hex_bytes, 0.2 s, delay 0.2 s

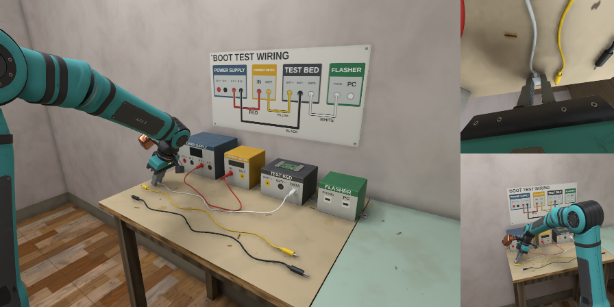R -287 420 934, -42 87 24, -50 0 -87, 15. Camera 439, -1 33 95, 100 3 0

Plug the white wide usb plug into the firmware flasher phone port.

7837EF5D98997FD913FED
